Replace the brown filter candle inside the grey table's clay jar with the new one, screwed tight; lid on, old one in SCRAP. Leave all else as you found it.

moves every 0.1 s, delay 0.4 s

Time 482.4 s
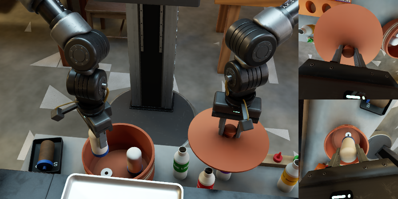C548 R466694385500600500443500582043e429590424 L554686383500600500402500522033e600593415

R500535501499495500500
R500524501499496500500
R499515501
R500510501
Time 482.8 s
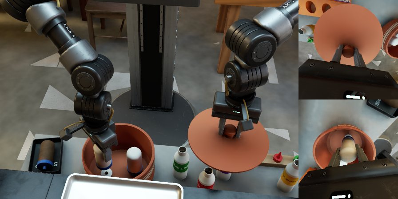C548 R467713385500600500436500577043e433603422 L554686383500600500402500522033e600593415

R500508501500499500500
hold
R499503500
hold
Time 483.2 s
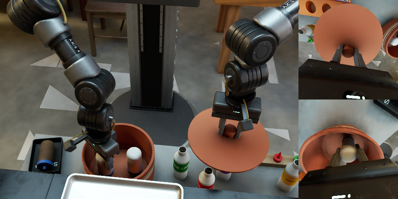C548 R467723385500600500432500574043e435612422 L554686383500600500402500522033e600593415

hold
R500503500500523500500e491516501
R500503500500546500500
R499503500500559499500
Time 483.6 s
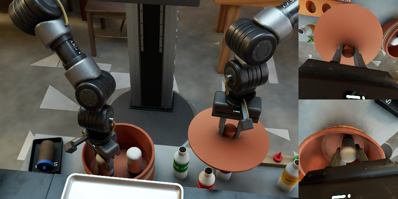C548 R467724385500600500432500573043e436614422 L554686384500600500402500522033e600593415

R499503501500561499500
R499503501500562499500
R499503501500561499500
R499503501500560499500
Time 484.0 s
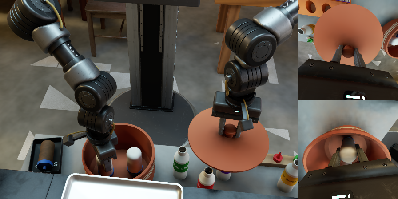C548 R467724385500600500464500593043e433618422 L554686383500600500402500522033e600593415

R500503501500561499500
R500503501500562499500
R500503501499560499500
R500503501499561499500
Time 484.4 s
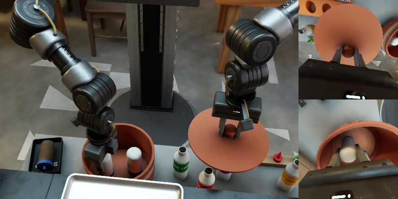C548 R467724385500600500545500589043e430624423 L554686383500600500402500522033e600593415

R500503501499561499500e496513503
R500503501499560499500
R500503501499561499500
R500503501499561499500e497506501
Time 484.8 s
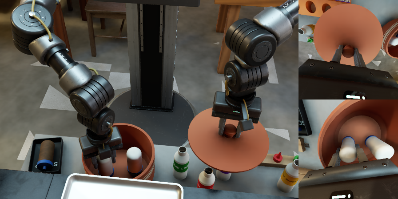C548 R467724385500600500596500526043e428630424 L554686383500600500402500522033e600593415

R500503501499561499500e498503500
R500503501499561500500e498501501
R500503501499561500500e499501500
R500503501499561500500e498502501
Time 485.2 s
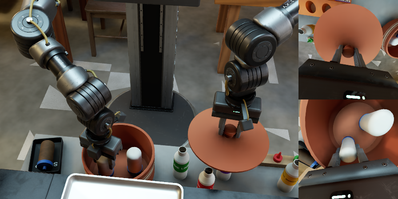C548 R467724385500600500584500447043e428634425 L554686383500600500402500522033e600593415

R500503501499561500500e498502501
R500503501499561500500e498502501
R500503500499561500500e499502501
R500503500499561500500e499503501
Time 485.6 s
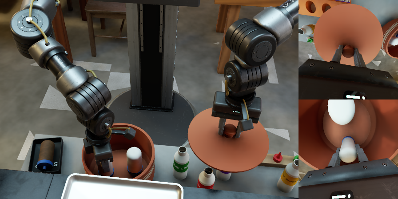C548 R467724385500600500517500402043e427634425 L554686383500600500402500522033e600593415

R500503500499560500500e499502501
R500503500500561500500e500503501
R500503500500561500500e500502501
R500503500500561500500
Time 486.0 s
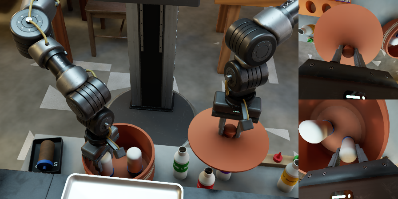C548 R467724385500600500439500421043e427634425 L554686383500600500402500522033e600593415

R500503500500557500500
R500503500500537500500
R499503500500516500500
hold
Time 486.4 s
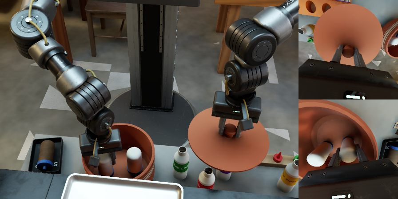C548 R467724385500600500400500493043e427635425 L554686384500600500402500522033e600593415

hold
R499503500500500500510
R499503500500500500509
hold
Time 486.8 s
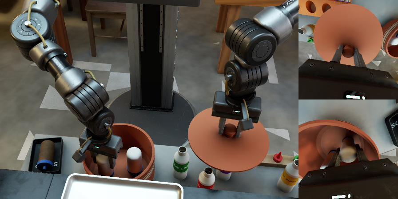C548 R467724385500600500407500535043e427637426 L554686384500600500402500522033e600593415

hold
R500500501500496500500
R501498501499477500500e500492498
R501498501499455500500
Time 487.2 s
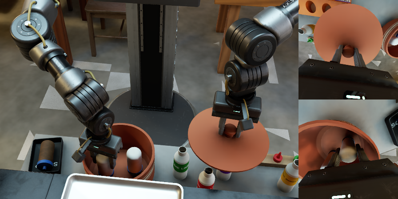C548 R467725385500600500407500536052e427638426 L554686383500600500402500522033e600593415

R500498500500443500500
R500499501500440500500
R500499501500440500500e502486496
R499499501500440500500
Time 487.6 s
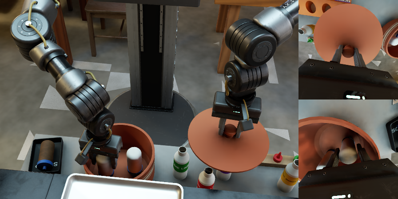C548 R467725385500600499401500517052e427637426 L554686383500600500402500522033e600593415

R499499501500440500500
R499499500500440500500
R500499500499440500500e505484496
R500499501499440500500
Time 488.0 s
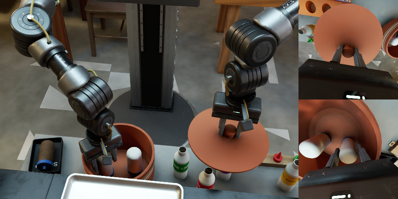C548 R467725385500600500421500438052e427632424 L554686383500600500402500522033e600593415

R500498501499439500500
R500499501500440501500
R500499501500440501500
R500499501500441500500e505490499
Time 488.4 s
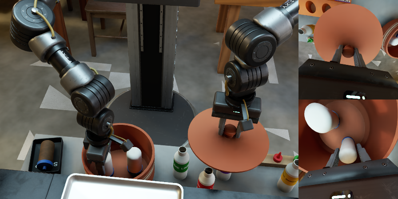C548 R467725385500600500492500400052e429626423 L554686383500600500402500522033e600593415

R499498501500440500500e501495499
R499499500500440500500e499500501
R500499500499440500500e499500500
R500499500499440500500e500500499
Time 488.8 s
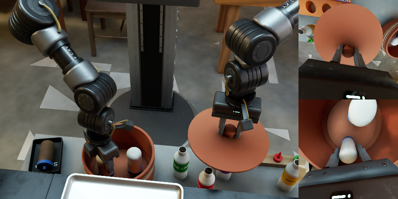C548 R467725385500600500569500427052e432620422 L554686383500600500402500522033e600593415

R499499501500440500500e500498500
R500499501500440500500e499501500
R500499500500440500500e499501501
R500499501500440500500e500501500
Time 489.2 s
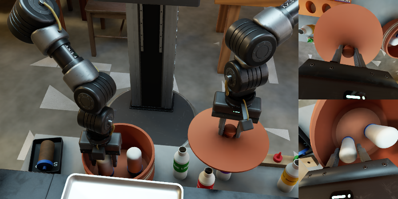C548 R467725385500600499600500502052e432619422 L554686383500600500402500522033e600593415

R499499501500439500500e500499500
R499499501499440500500e499499499
R499499500499440500500e498500500
R500499500500441500500e502498500
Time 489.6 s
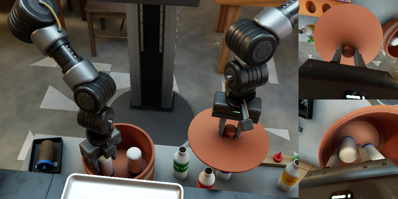C548 R467725385500600500566500575052e432619422 L554686383500600500402500522033e600593415

R500499501500440500500
R501499501500443500500
R500499501500463500500
R500499501500485500500
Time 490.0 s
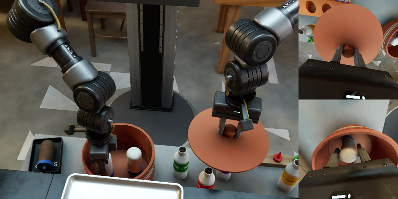C548 R467724385500600499489501599052e431619422 L554686383500600500402500522033e600593415

hold
R499500501500500500460
R499499501500500500460
R500499501500500500460
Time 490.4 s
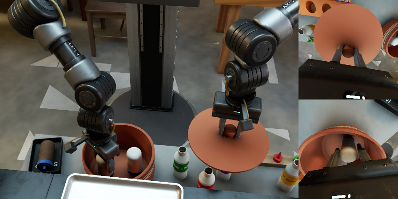C548 R467724385500600500432500573052e434615422 L554686383500600500402500522033e600593415

R500499500499500500460
R500499501499500500490
R500499500500500500490
R500499500500504500490
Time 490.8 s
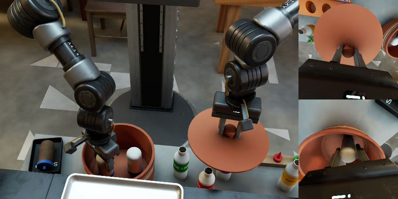C548 R467724385500600500431500573044e434615422 L554686383500600500402500522033e600593415

R500499501499523500500
R500499500500545500500
R500499500500558500500
R500499501500559500500
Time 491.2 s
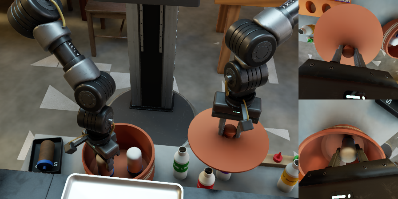C548 R467724385500600500431500573043e434615422 L554686383500600500402500522033e600593415

R500499501500560500500
R500499501500559500500
R500499501500560500500
R500499501500560500500
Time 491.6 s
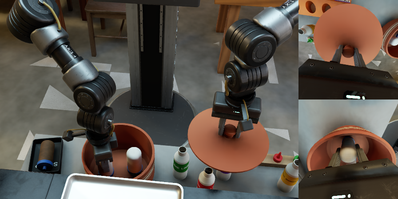C548 R467724385500600500486500599043e432619422 L554686383500600500402500522033e600593415

R500499501500560500500
R500499501500560499500
R500499501500560499500
R500499501500560499500
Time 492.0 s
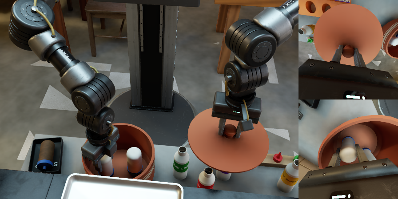C548 R467724385500600500563500577043e429625423 L554686383500600500402500522033e600593415

R500499501500560499500
R500499501500560499500e499506501
R500499500500560499500e500501500
R500499500500560499500e499500500
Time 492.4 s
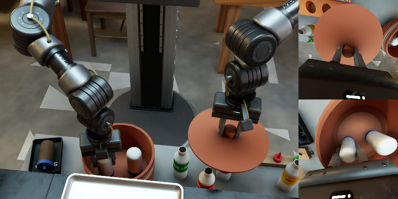C548 R467725385500600500600500505043e427631424 L554686383500600500402500522033e600593415

R500499501500560499500e498500500
R500499501499560499500e498499499
R500499501499559499500e497500500
R500499501499560499500e497500500
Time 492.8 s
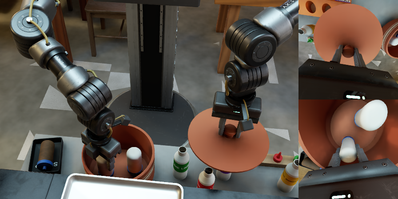C548 R467725385500600500571500430043e427634425 L554686383500600500402500522033e600593415

R500499501499561499500e498499499
R500499500499560499500
R500499500499560499500e498502500
R500499501499560500500e499500500
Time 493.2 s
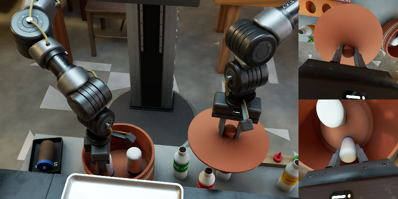C548 R467725385500600500496500400043e428634425 L554686383500600500402500522033e600593415

R500499501499560500500e498498500
R500499501499560500500e498500500
R500499501499560500500
R500499501499557500500
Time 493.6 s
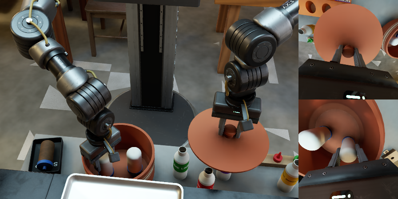C548 R467725385500600500423500436043e427635425 L554686383500600500402500522033e600593415

R500499501499537500500
R500499501499515500500
hold
hold
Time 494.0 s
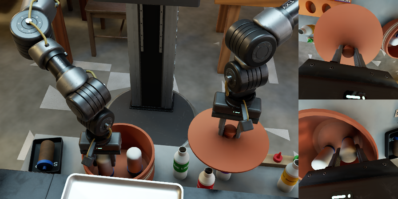C548 R467725385500600500401500514043e427635425 L554686383500600500402500522033e600593415

R500499501499500500510
R500499501499500500509
hold
hold
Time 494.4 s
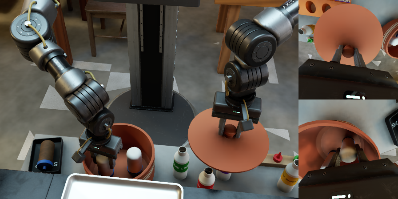C548 R467725385500600500407500536043e427637426 L554686383500600500402500522033e600593415

R499499500500496500500
R499500500500477500500e501492498
R500499500500455500500
R500499501499442500500
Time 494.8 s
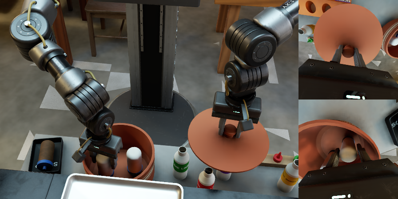C548 R467725385500600500407500536052e427637426 L554686383500600500402500522033e600593415

R500499501499440500500
R499499500499440500500
R500499500500440501500e505484497
R500499501500440501500
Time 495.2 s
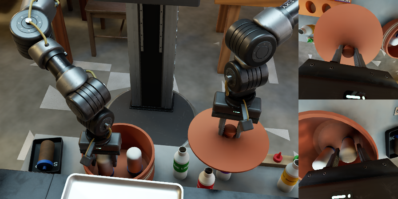C548 R467725385500600500400500496052e427635425 L554686383500600500402500522033e600593415

R500499501500440500500
R499499501500440500500
R499499500500441500500e507483497
R500499500499440500500
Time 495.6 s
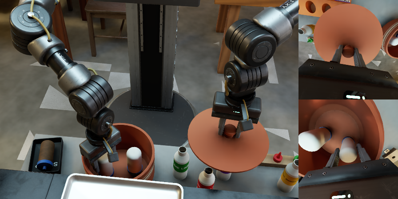C548 R467725385500600500436500424052e428630424 L554686383500600500402500522033e600593415

R500499501499441500500
R500499501500440500500
R499499500500440501500e505494500
R499499501499440500500e500499499
